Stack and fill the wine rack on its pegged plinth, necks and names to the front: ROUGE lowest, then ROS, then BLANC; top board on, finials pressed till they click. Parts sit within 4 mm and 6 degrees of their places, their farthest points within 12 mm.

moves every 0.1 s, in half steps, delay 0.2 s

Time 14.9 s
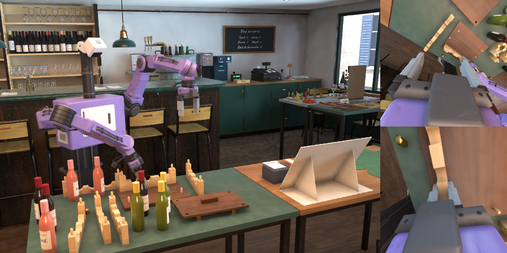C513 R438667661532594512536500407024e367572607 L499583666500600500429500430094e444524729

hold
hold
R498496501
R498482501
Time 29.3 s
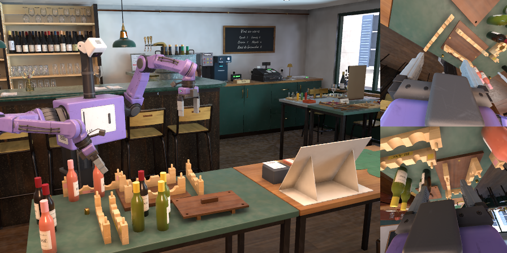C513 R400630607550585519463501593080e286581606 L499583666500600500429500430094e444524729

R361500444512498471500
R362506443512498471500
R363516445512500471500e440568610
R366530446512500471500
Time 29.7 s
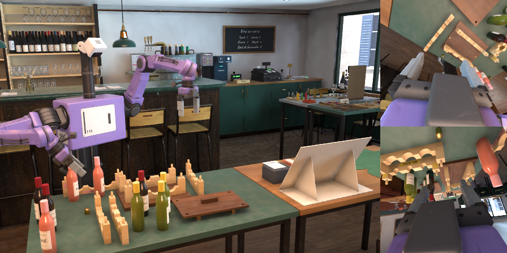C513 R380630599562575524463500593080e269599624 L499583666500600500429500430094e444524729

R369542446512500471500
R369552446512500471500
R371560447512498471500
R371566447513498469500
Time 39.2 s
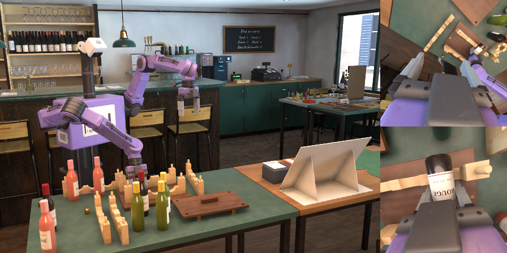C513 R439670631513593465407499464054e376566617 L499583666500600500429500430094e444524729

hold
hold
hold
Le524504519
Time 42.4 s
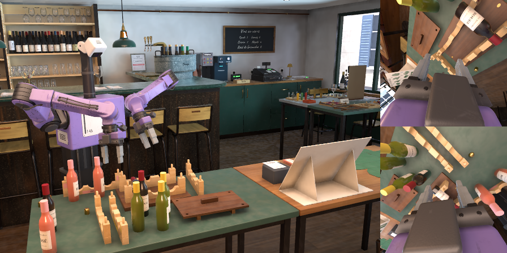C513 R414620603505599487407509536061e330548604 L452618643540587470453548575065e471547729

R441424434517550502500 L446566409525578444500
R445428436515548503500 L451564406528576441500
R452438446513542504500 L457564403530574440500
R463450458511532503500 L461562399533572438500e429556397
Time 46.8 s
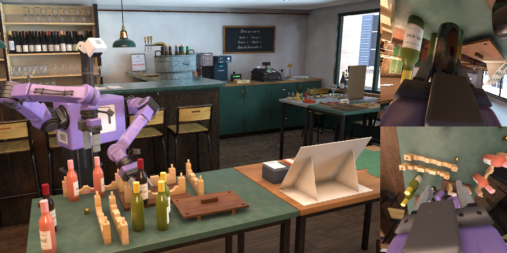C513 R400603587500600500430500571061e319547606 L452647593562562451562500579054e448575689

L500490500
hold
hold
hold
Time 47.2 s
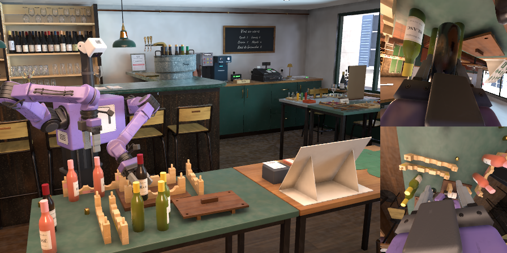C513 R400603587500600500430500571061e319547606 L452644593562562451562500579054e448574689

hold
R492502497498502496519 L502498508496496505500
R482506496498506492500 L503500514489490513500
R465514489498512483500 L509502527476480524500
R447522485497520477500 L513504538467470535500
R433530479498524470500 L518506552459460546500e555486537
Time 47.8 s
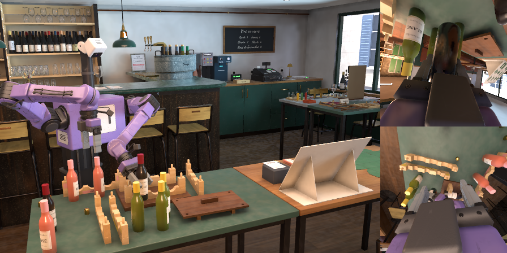C513 R399603587501600499430502572080e315548605 L452644594561562451560504580054e449573690

R422534475499528464500 L520508560452452554500e565488547
R416538473500530462500 L522510565450446560500e571496555
R415538474503530458500 L523512567449444562500e572500560
R415540474503530458500 L525512566450442564500e568502562
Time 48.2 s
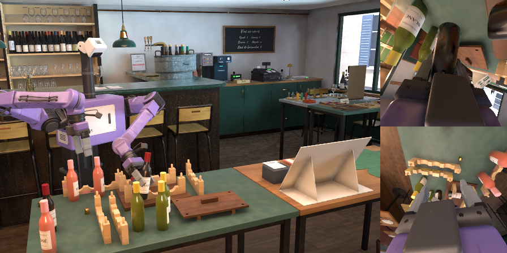C513 R389607583516599497441512580080e296560605 L455646601557565449539533586054e458571697

R415538474505530457500e394692552 L523512567452442563500e569510568
R415538474506530459500 L525510566454442564500e565512570
R411538472507530458500 L523510567455440566500e563516573
R408538471510530459500 L525510566455440566500e561522579
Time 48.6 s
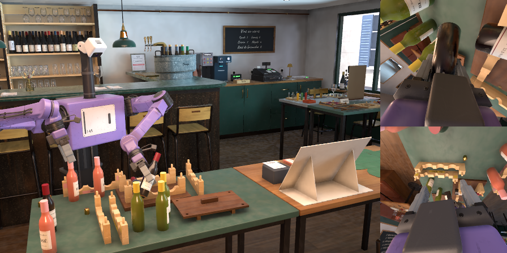C513 R377613579538593495457522588080e279587611 L458648610550569447499562579054e469572706

R408540471510528459500 L523510567458438567500
R411542472513526460500 L523512567460438566500
R418550473513526460500 L523510567462436567500
R426558475515524459500 L526510568464436566500
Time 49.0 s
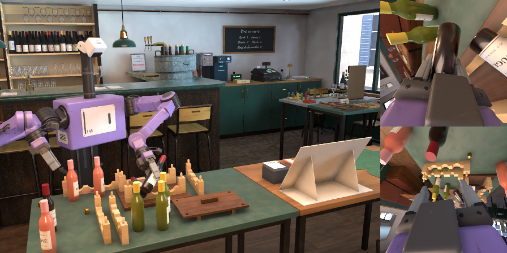C513 R364619575556582492476525594080e272612626 L462650620542572445455569556054e477575718

R435568479516524458500 L524510569465436568500e539534592
R443576482518522457500e503572597 L525510566467436567500e534536597
R449584484518520457500e499550590 L523510567468436568500
R451586485520520456500e492528581 L525510566472434568500
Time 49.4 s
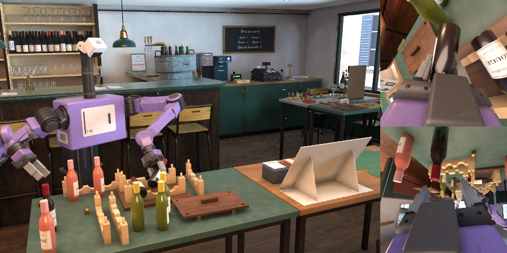C513 R354627571571569490493521598080e272626641 L466651630535575444420555523054e484580731

R451586485520518456500e491516570 L523510567474436567500
R454580485521518458500e487504554 L522512561478440561500
R457574486518514461500e488498538 L518516552480448553500
R465560489516512469500e490494523 L513516538487460540500
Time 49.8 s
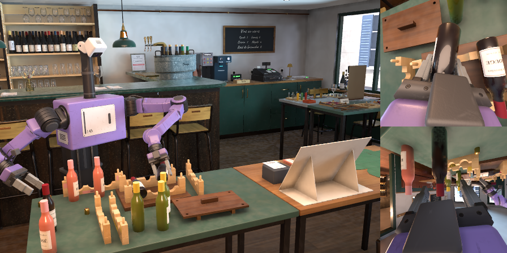C513 R347639569584552489506511599080e271630652 L469653640527578443404524487054e487585745

R473544491511508478500e494494514 L509514527491474527500
R484526495507506487500e497496506
L502504508
R496506500 L499500503499498503500
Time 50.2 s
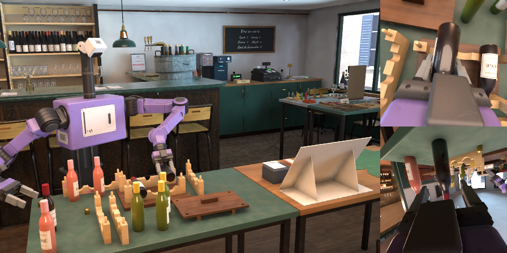C513 R342648567591539488513501599080e269629655 L471656645522579443406502466054e487587752

hold
hold
hold
R512506498e496492493 L500506500
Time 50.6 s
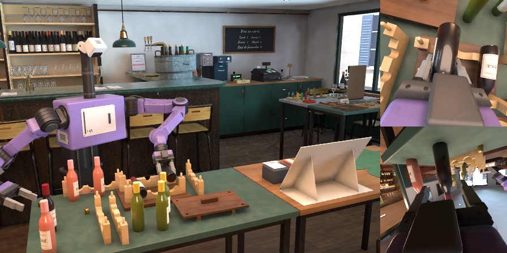C513 R341650567592538487514500599080e269629655 L472656646522579443406500465054e487587753

R528516497e494486483 L500516500
R555530494e493480470 L501532502
R576544490e495478455 L500544500497498499500
R589554490499500498500e502482447 L500552500
R591556489 L500552500
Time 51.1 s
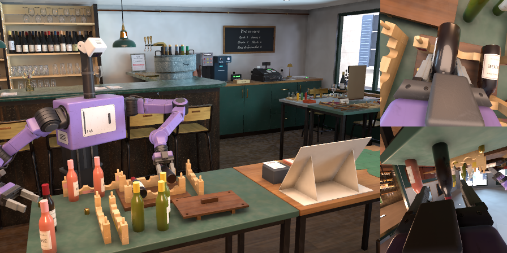C513 R345652566592538487514500599080e268627652 L472659646522579443406500465054e487589752

R583552491 L498546501
R571544493500500500500 L499536503
R555534494 L499526503
R539524498 L499516503
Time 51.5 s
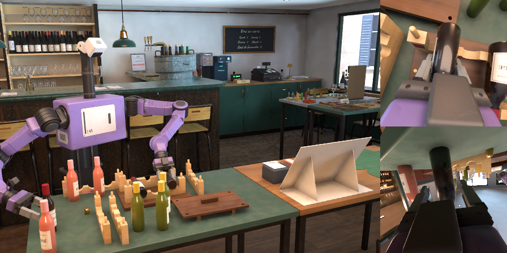C513 R359660565592537487514500599080e271627645 L472667646522578442407500464054e487593750

R524514499 L498510501
hold
L498500501
hold
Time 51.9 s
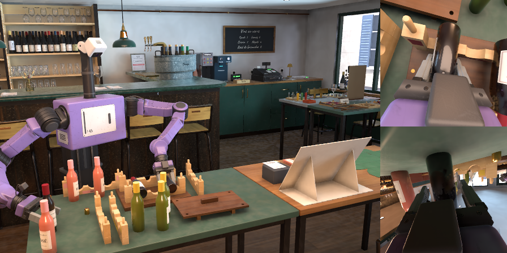C513 R365664564592537488513500599080e273628642 L472670646523578442407500464054e487594750

hold
R500500500500500500460 L498502501500500500510
R500498500500500500460 L498502501500500500506
R500498500500500500460
R500500500500500500460
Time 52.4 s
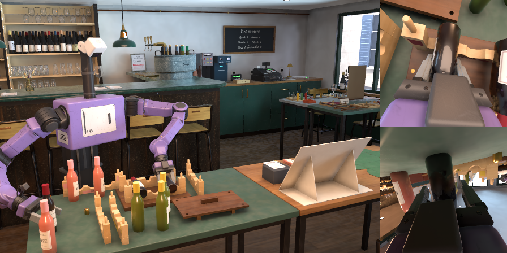C513 R365664564592537487514500599066e273629642 L472670646522578442407500464064e487594750

R500500500500500500490
R500500500500500500490
R500490500500500500490
R500474500
R500444500
R500410500
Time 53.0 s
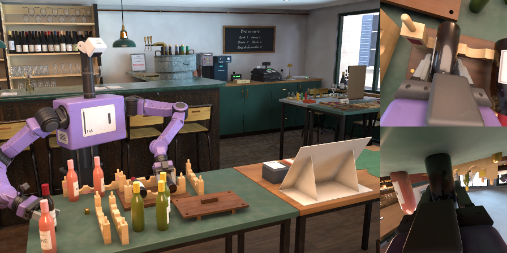C513 R365664564592538487514500599054e273628642 L472670646522578442407500464060e487594750

R499394503
R499400503
R501426502
R501456502
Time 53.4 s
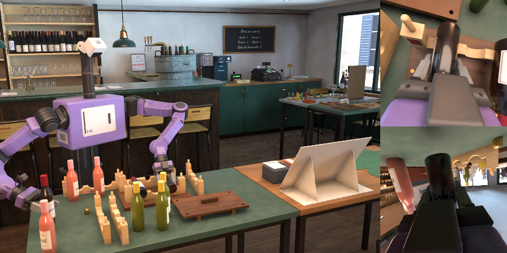C513 R365651564592538487514500599054e270624642 L472670646523578442407500464060e487594750

hold
R501490502
hold
hold
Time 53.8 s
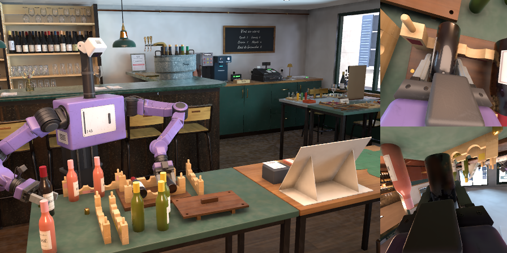C513 R365646564592538488513500599054e269623641 L472670646523578442407500464060e487594750

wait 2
R513498504493498504500 L500486504
R531498509484496508500 L498470510
R566498518467490519500 L498444522
R597498526452486529500 L500424531505500502500
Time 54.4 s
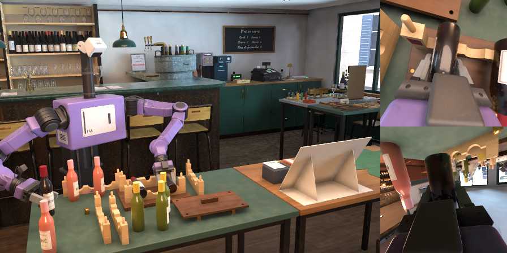C513 R366645564591538487513503599054e269622641 L472669646523578442407500464060e487593750

R628498535440480540500 L516414544513502503500
R645498540434476546500 L528416551522504504500
R633496539440474540500 L538436548526506507500e498456544
R611496535450476535500 L540456542526506507500e497468529
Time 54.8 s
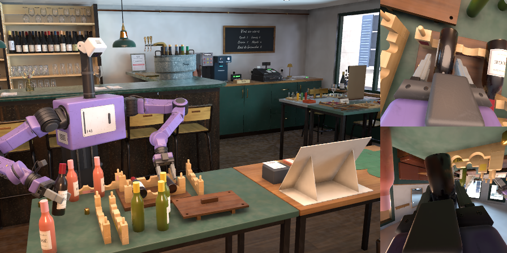C513 R383646568585550483502529596054e271614630 L473658651522581445407501464060e487586757

R584496528460480527500e563338391 L539474536524506508500
R568496523465482525500e584308400 L537482533524504508500
R572498526463480528500e613310410 L545486535526504507500
R597502540457472538500e654330416 L562490547534506509500
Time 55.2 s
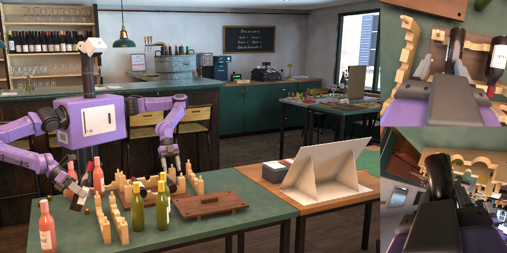C513 R398646572578559479485550585054e279592612 L479652657517588456406502467060e487582761

R631504561450462546500e696356426 L580494558540508513500
R651504582444454554500e724374445 L590502569547510516500
R652504597444450556500 L593506571548512518500
R638502613445446560500 L588510569545512517500
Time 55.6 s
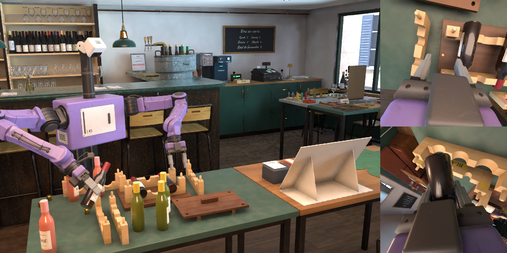C513 R413647578567570475460562568054e303567600 L489651664511596473404503471060e486580761

R619500625448444561500 L577510562541510515500
R604500635451442562500 L559508548533508512500
R594504643456440563500 L540506533522506509500
R586510649459438564500 L524504519
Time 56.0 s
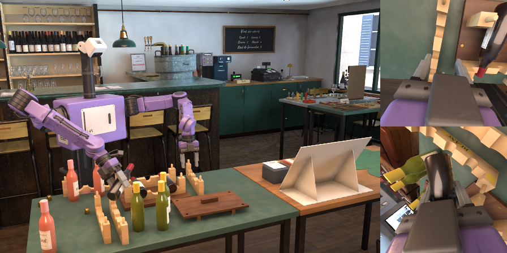C513 R433648595551581471427559535054e339550604 L501653674502600494403501477060e487579758

R582518654464436566500
R576524656469434566500
R570530653475436565500
R561532640481440559500
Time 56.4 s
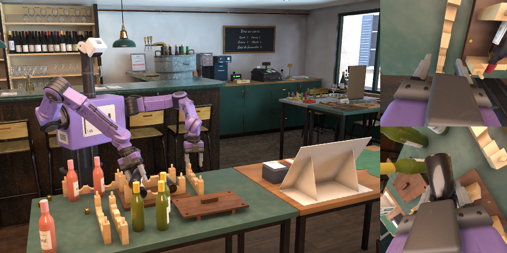C513 R445650616532588466406534498054e367545621 L504654676500600499402499478060e487578756

R550532618487450549500 L498498501
R536526587493462535500
R520520557496476522500
R509510531
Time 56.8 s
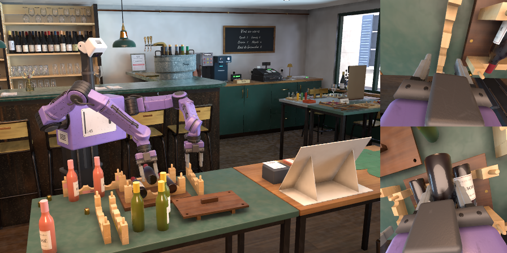C513 R454655635516592465405505470054e382552634 L504654676500600499402500478060e487578756

hold
hold
hold
hold
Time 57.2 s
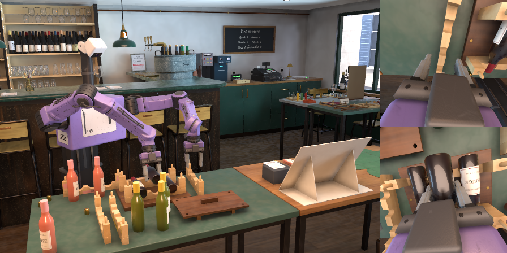C513 R455657638513593465407500464054e385554636 L504653676500600499402500478060e487578756

R500506500 L500512500502500499504
R499516498 L500526500
R499532498 L501552502
R501544497 L499572503e503534489
R500550500e517540494 L499586503
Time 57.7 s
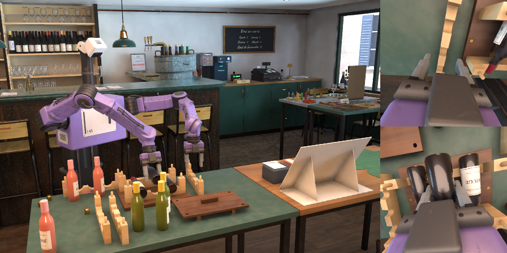C513 R455658638513593465407500464054e386555636 L504655676500600500402500478064e487579755

R500550500e513544486 L499590503
R498544501500498500500e511542486 L499582503
R500536500 L498570501
R498526501 L498552501
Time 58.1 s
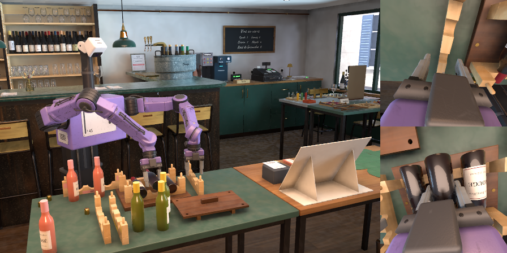C513 R456666638513593465407500464054e388561635 L505667676500600500402500478064e487585753

R498518501500500500500 L498536501
L498522501
hold
hold
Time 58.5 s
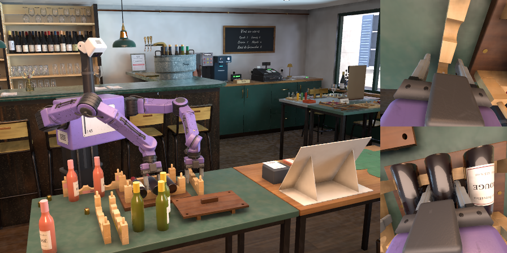C513 R456670638513593465407500464054e389564634 L504676677500600500402500478064e487588752

hold
hold
R500498500500500500510 L498498501500500500460
R500498500500500500507 L498498501500500500460
L498498501500500500460
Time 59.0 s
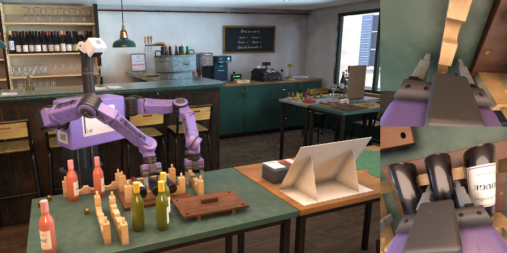C513 R455671638513593465407500464054e389565634 L504677676500600500402500478064e487588752

L500500500500500500474
hold
hold
R498492501
R499478503 L500500500
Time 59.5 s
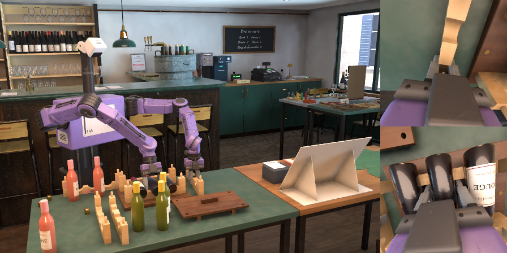C513 R456670638513593465407500464061e389565634 L504676677500600500402500478024e487588752

R493454513500504500500 L500492500
R484428526502510499500 L500476500
R466414551506524499500 L499446498
R446410578511542499500 L496408500500496500500
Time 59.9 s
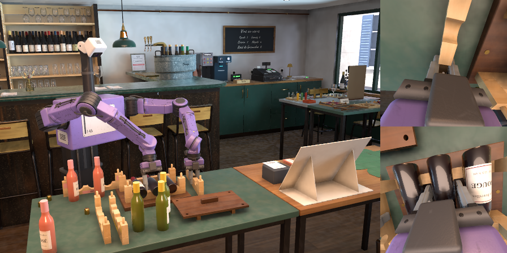C513 R455666639513593465406500465061e387561634 L504676677500600500402500478024e487588752

R420422602513560500500 L485380497500486500500
R397438619515578499500e477442521 L469366493500472500500e496442522
R377452620513590500500e476448519 L448372491500452500500e494442519
R360458613512598501500e472450510 L427384486500430500500e494442510
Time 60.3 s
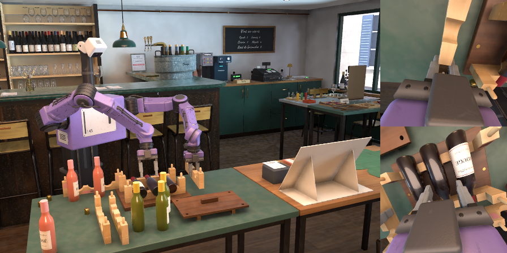C513 R446653652506595468401503490061e383552636 L503661676500600500404500473024e487581755

R346460593511602503500e461452495 L408404483500414500500e491442500
R333458573507604505500 L394422478500404500500e490442489
R323460545504604507500 L383442475501400502500e488442477
R317460520500604509500 L376462474501398502500e487444466
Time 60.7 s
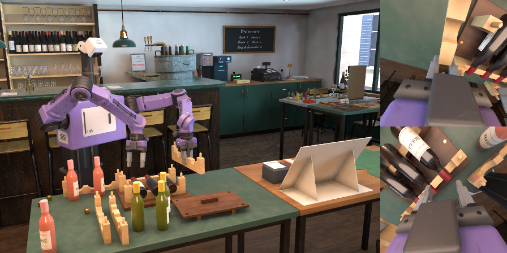C513 R425647667491596475408502538061e378544637 L492646674501600499421500439024e486573756

R319462499497600511500 L372478474501396502500e485444458
R330464485495594512500 L367490474501396502500e482446448
R354468479492580511500 L365496473500396500500e478446439
R386476480492564511500 L365498473500396500500e471444432
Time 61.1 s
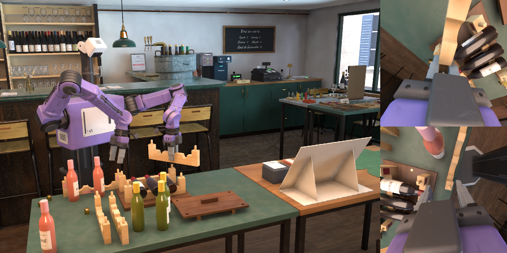C513 R399641669477596483438499579061e367537630 L473641670501600500462500407024e484564750

R420484485495544507500 L373502476500400500500e468444429
L385506478498410501500e466452430
L409510484498428501500e467458441
R493500499499504503500 L434512489498448501500e472466454
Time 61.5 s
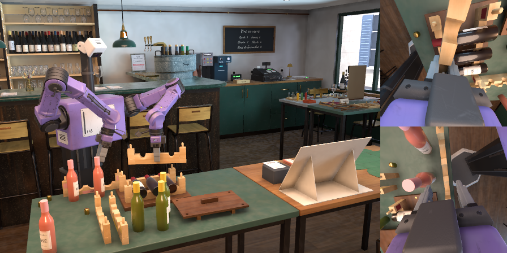C513 R384638666469594487462500593061e357534625 L454641666501600500513500401024e479556740

L461510493501468502500e479478468
Le486484482
hold
L497500499
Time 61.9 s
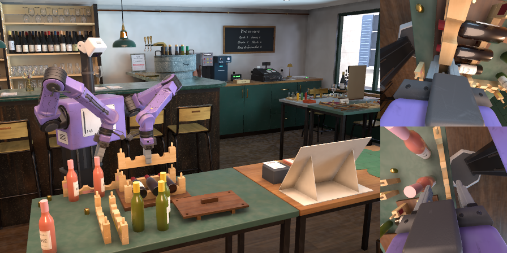C513 R383638666468594488464500593061e357534624 L446643664500600500535500406024e476552734

hold
hold
L500504500
L500508500
L500516500497500499500
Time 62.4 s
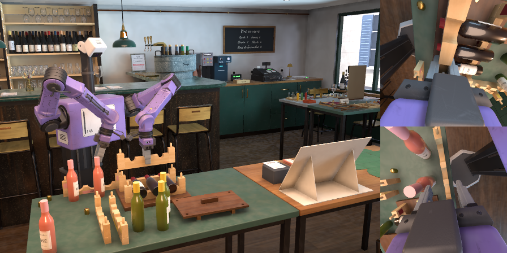C513 R383638666468594488464500593061e357534624 L445643664500600500536500407024e475551733

L500520500
L498524501
L500526500
L500530500
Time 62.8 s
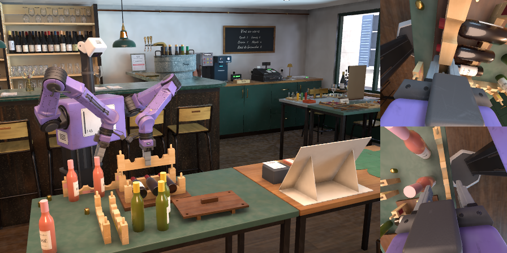C513 R383638666468594488464500593061e357534624 L445646664500600499536499407024e475552732

L499532498
L500532500e505518488
L499526498
hold
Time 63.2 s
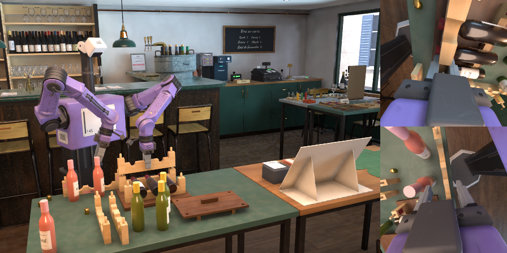C513 R383638666468594487464500593061e357534624 L446650664500600499536499407024e476554731

hold
hold
hold
L499504498500500500516
hold
